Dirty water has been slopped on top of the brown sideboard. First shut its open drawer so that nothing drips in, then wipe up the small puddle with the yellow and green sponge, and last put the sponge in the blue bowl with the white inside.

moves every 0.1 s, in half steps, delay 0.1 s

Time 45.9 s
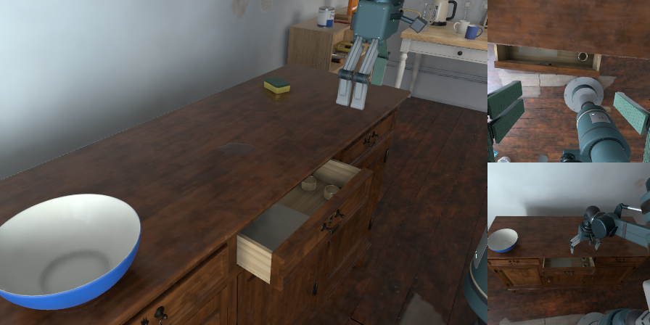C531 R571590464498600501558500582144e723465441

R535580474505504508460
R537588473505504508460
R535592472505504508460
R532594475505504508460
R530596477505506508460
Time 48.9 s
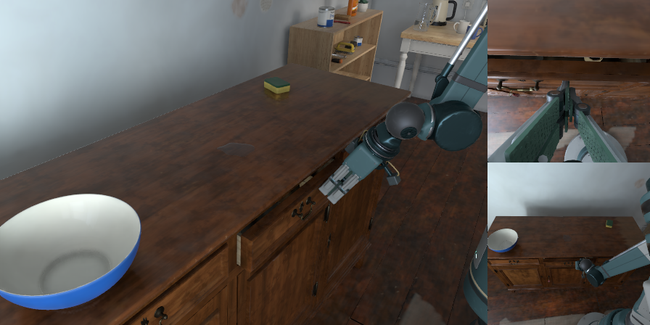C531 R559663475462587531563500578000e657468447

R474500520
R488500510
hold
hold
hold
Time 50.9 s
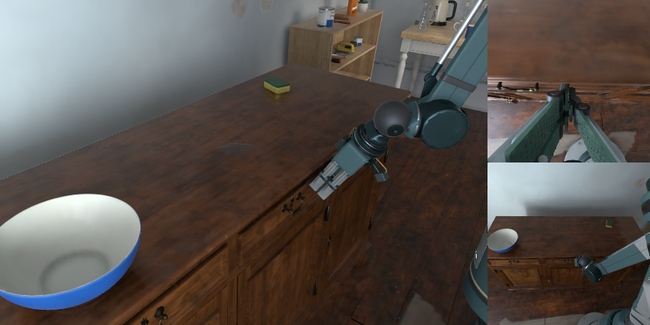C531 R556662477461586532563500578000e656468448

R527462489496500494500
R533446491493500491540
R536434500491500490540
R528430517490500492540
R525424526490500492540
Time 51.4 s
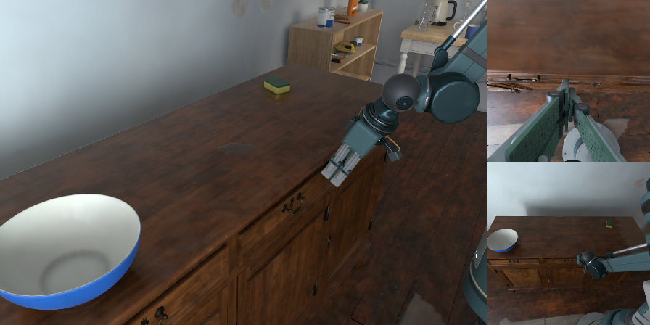C531 R564646477469592525563500578000e686463446

R526416533491500490540
R526412541491500488540
R518416555491502488540
R508426571493502489540
R494446587496504492540
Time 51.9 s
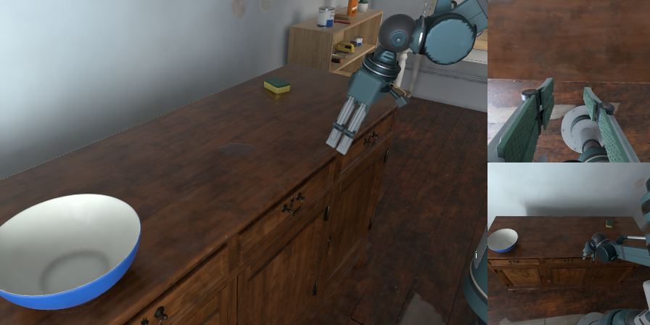C531 R569623490480597515563501577080e709463441

R482466598499508496520
R473482603499510497500
R470490606501510498500
R468494607501510496500
R468496606501508496500
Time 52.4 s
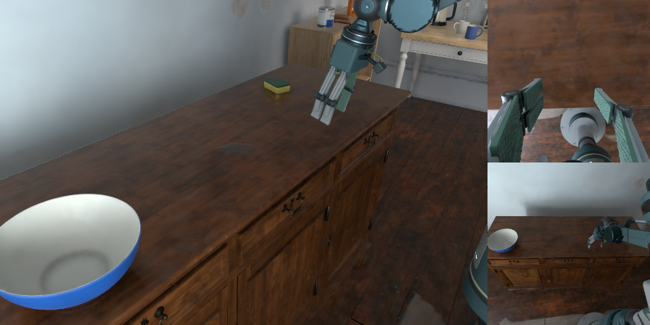C531 R562617518485598511569503572100e694462447

R468496606501508496500
R468494606501510496500
R466494605499510496500
R468496606499508496500
R466496605501508496500
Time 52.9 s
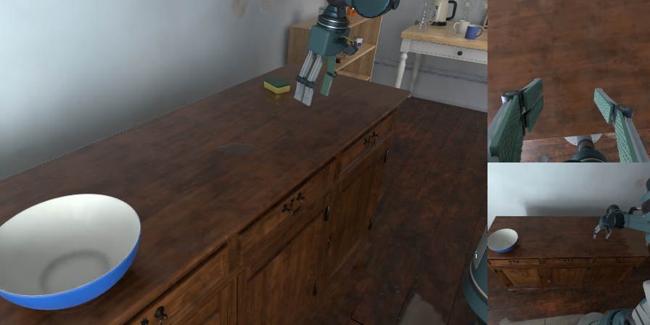C531 R553616547489599508574503567100e675465461

R466496605501508496500
R468496606499510496500
R468496606499510497500
R466496605499508497500
R468496606499508497500
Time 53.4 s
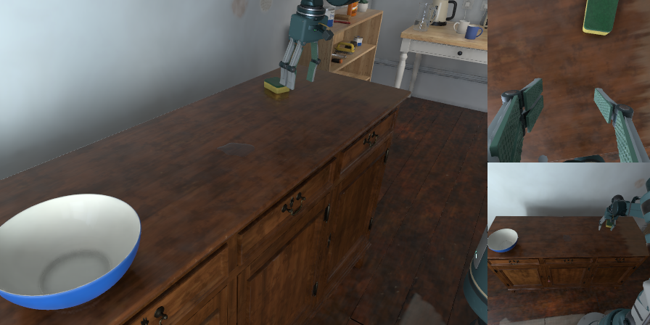C531 R545614576494600504579502561100e658471478

R466496605501508498500
R468496606501508498500
R468498607499508496500
R469496604499508497500
R471498594501508498500
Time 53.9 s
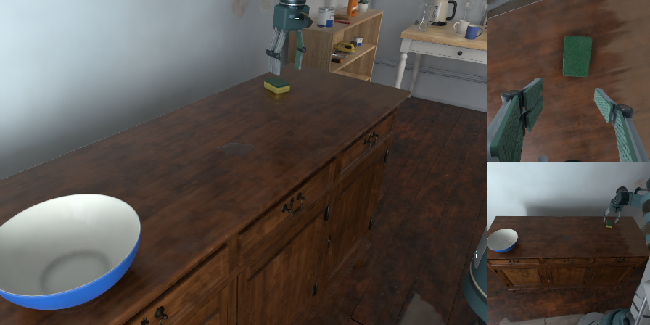C531 R536612605498600500584502554100e644482498

R476498583501506498500
R482500557502504501500
R490500535504504501500
R495502513
R498504506
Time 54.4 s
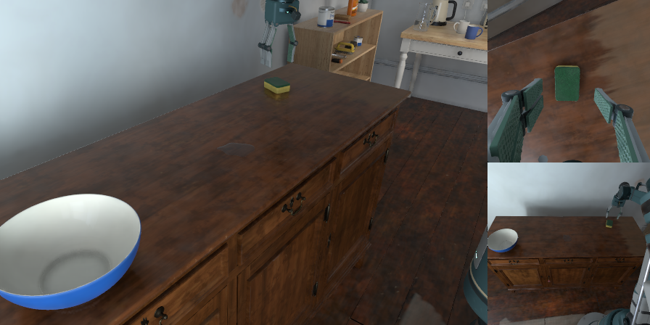C531 R532612619499600500586501551100e638489507

R500500500
hold
hold
R500502500
R499512497
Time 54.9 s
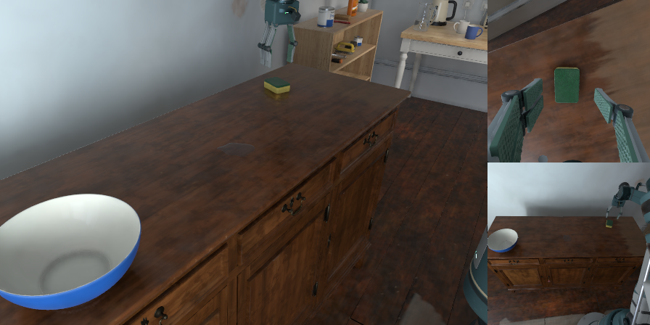C531 R532612619499600501586501551100e638489507

R499526496498498499500
R499546496499498497500
R500562494
R500566494
R501560496
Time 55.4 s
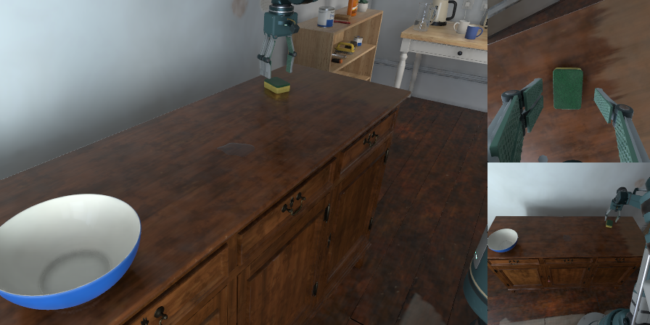C531 R532625617500600501586500552100e635492509

R498546499
R500530500
R500514500
hold
hold
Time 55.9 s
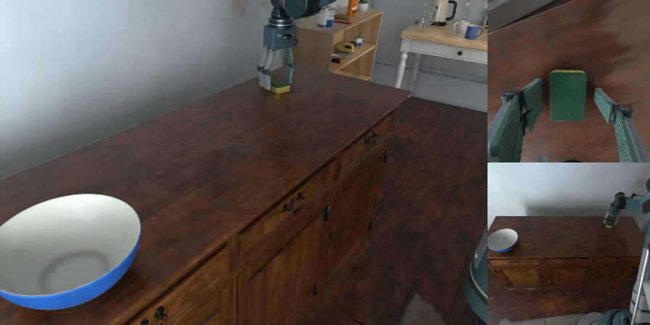C531 R531633617500600500586500552100e633494511

R501500498498500499460
R500500500500500500460
R500500500500500500460
hold
R500500500500500500460
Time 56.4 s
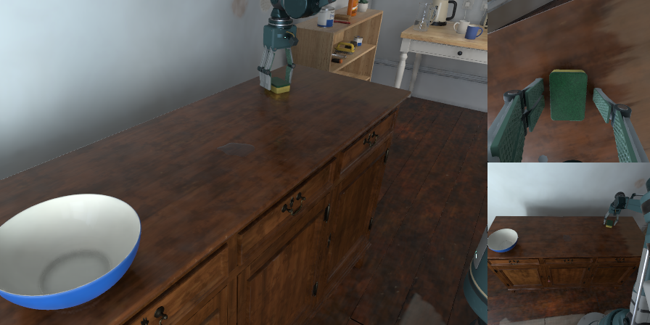C531 R531633617500600500586500552077e633494511

R500500500500500500468
hold
hold
hold
hold
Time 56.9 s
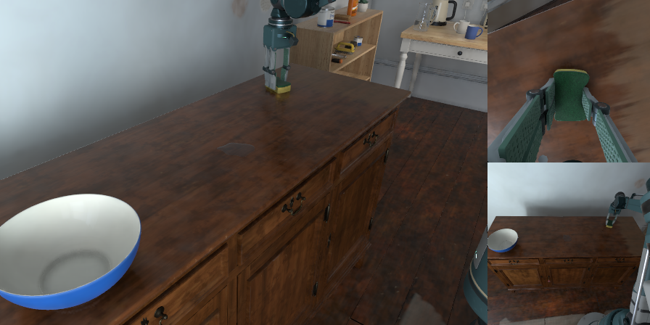C531 R531633617500600500586500552048e633494511

hold
hold
R499492496
R497482486
R495468466
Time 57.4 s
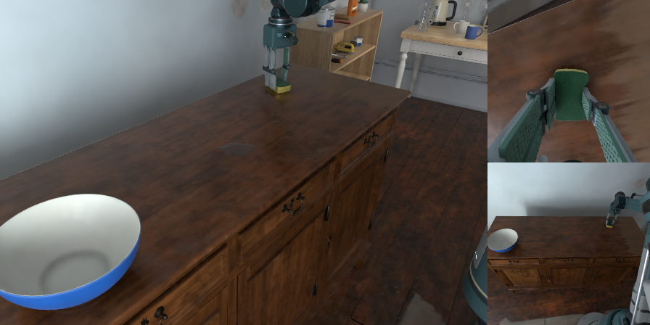C531 R531631615500600500586500552047e633493510

R491458448
R486460427
R483474413
R482486402
R480496401
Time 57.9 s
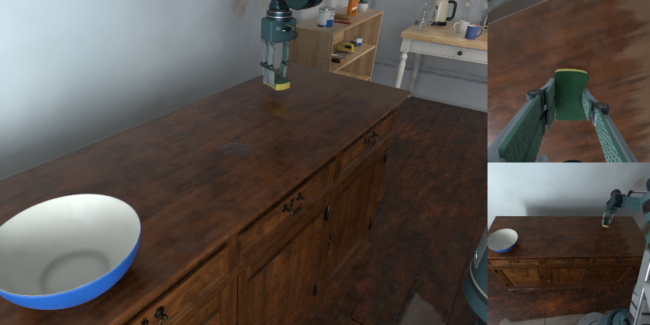C531 R527622595500600501586500552047e638485497

R480500401
R481500400
R483500400
R480500401
R480500401
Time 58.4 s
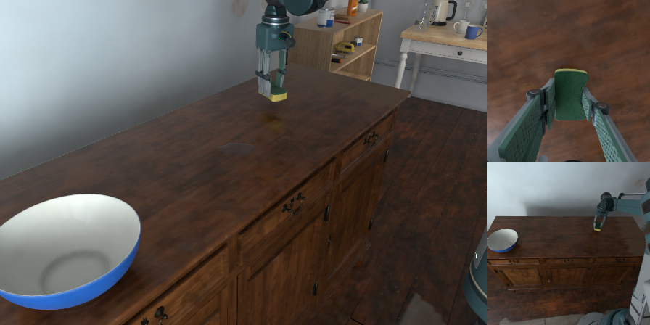C531 R522622567500600502586499552047e641479484

R480500401
R482500402
R481502400
R481502400
R480504401
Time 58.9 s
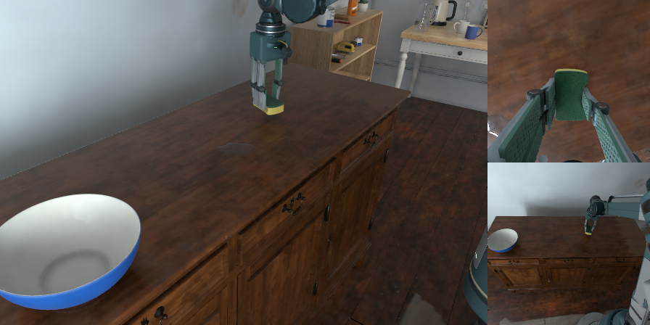C531 R517622539500600502586499552047e643475473

R481510406
R482518408
R486524421
R488526434
R491522454
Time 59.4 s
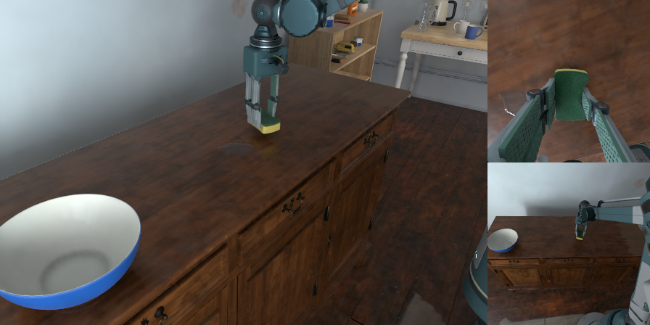C531 R513627515500600501586499552047e642474466

R495516473
R498508489
hold
hold
hold
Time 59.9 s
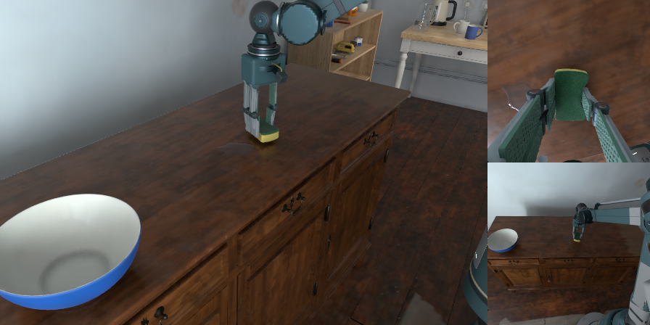C531 R512630512500600500586500552047e641475465

hold
R492510497
R484522492
R471520485500498500500
R463512478
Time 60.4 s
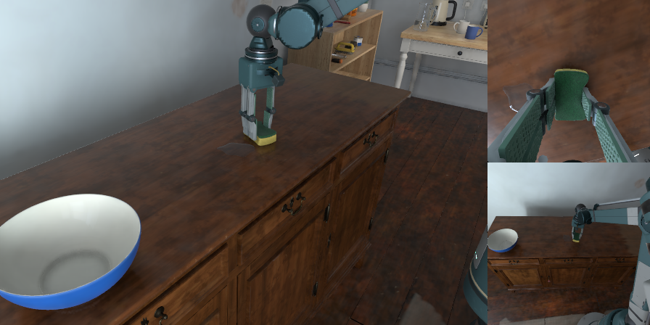C531 R509633510500600500585500552047e637477466

R456506474
R454504473
R453504472
R453504470
R453504470
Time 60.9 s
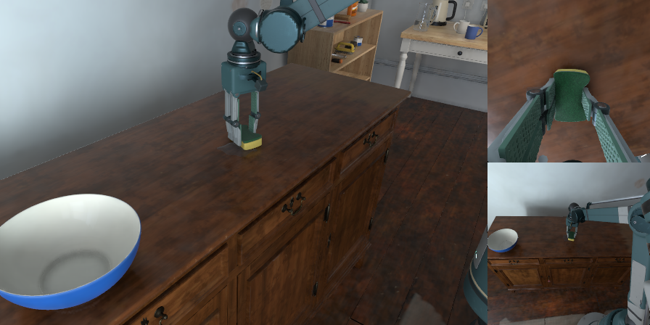C531 R496633502501600500585499552047e628480464

R454502473
R453502472
R453504470
R455504471
R460502469
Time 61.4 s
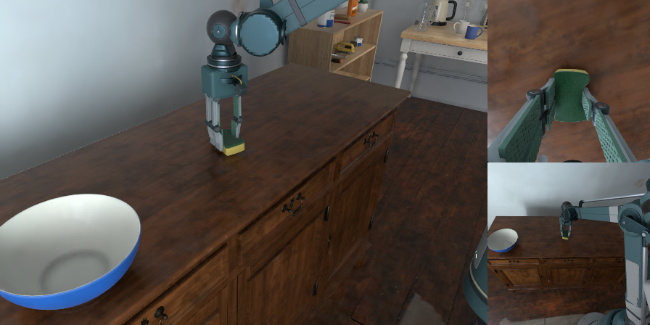C531 R484633495501600500585499552047e620485463

R476504460
R496502452
R518502456
R534502465
R543502488
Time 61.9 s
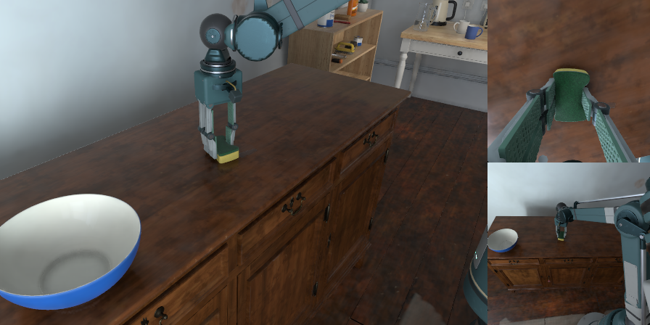C531 R485633484500600501585500552047e622483459

R546504508
R549502522
R547502528
R547502528
R547502528
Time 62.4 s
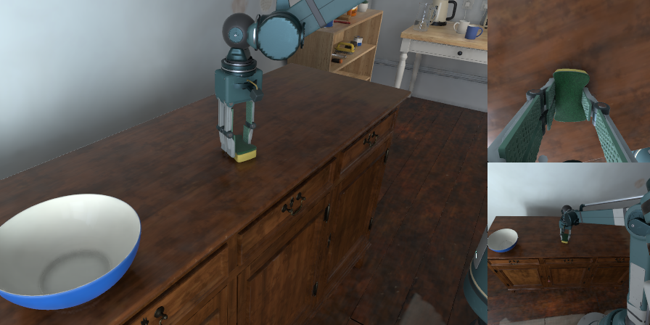C531 R497633489499600500585501552047e631478460

R549502530
R547504530
R546502527
R547500528
R544492526
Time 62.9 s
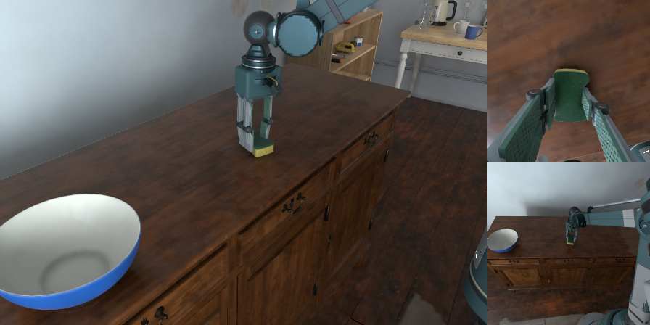C531 R510633497499600499585501552047e640475461

R538482524
R527476518
R517478511
R511486504
hold
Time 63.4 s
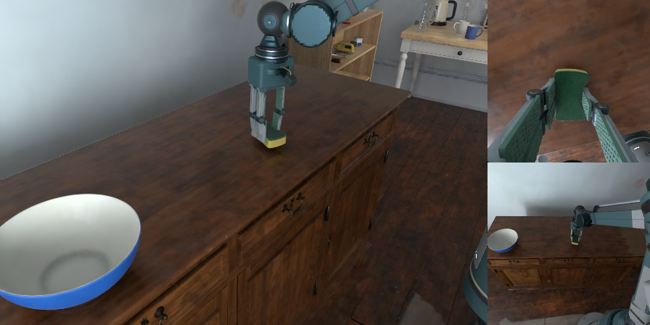C531 R517628501499600500585501552047e647472461

hold
hold
R493498491
R484494479
R471486462
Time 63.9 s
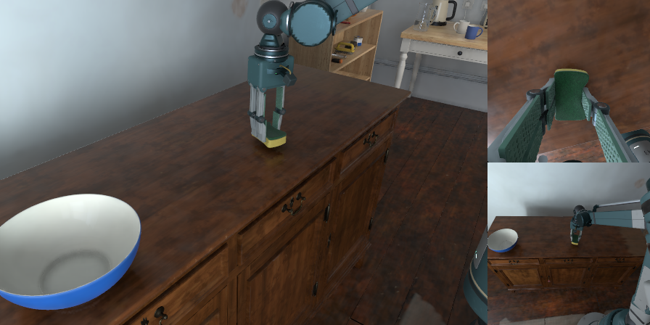C531 R515627499500600500585500552047e646472460

R460480445
R449476430
R445474423
R442472419
R442472419
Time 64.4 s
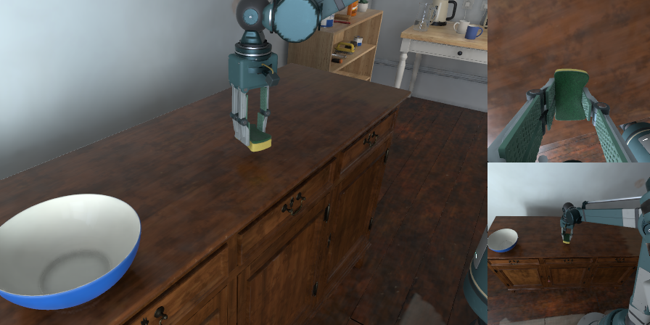C531 R501620480501600501585499552047e641474455

R440472419
R440472419
R442472419
R442472419
R440472419
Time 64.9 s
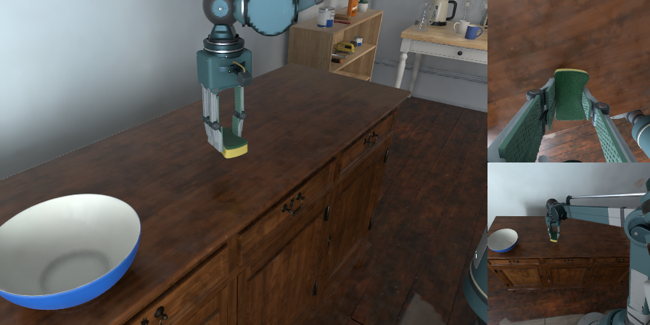C531 R485612457501600501585498552047e632477448

R439472421497502501500
R440474419
R440476419
R440478419
R440482419
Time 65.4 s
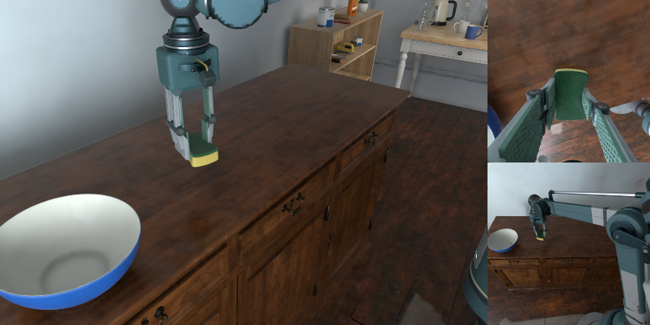C531 R468605434502600501586498552047e620483441

R441486417
R438488418
R439490416
R439492416
R439496416
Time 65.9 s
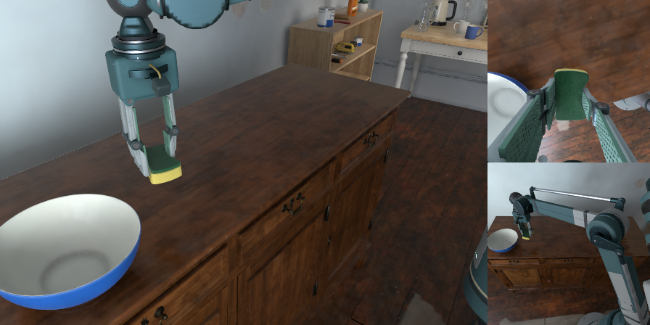C531 R452601410502600501586498552047e606494432

R437500416
R437502416
R439502416
R438504418
R438504418
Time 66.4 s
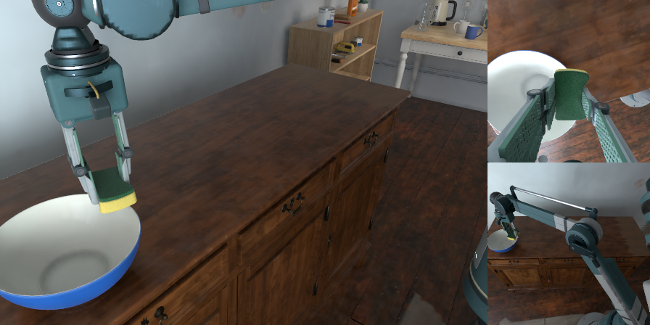C531 R435601387502600501586498552047e590510421

R444504425
R453504436
R465504455
R480502474
R491500490
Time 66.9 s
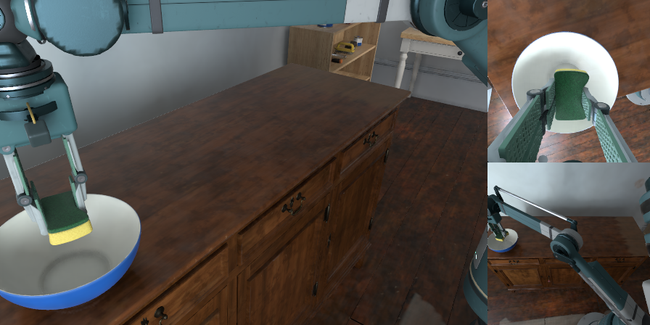C531 R424602371502600501586498552047e578527413

hold
hold
hold
hold
hold
